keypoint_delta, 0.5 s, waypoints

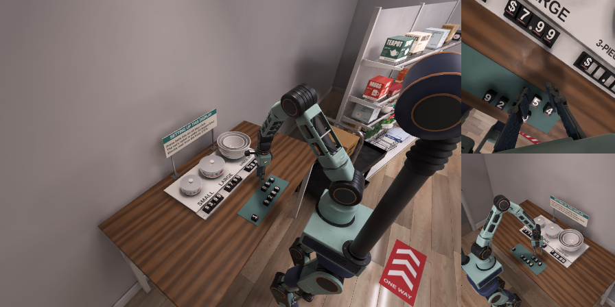R 172 871 891, 0 100 1, -21 -1 98, 37. Base. Camera 944, 0 62 78, 100 -1 0

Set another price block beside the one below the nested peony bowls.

R540503414532499511468500486
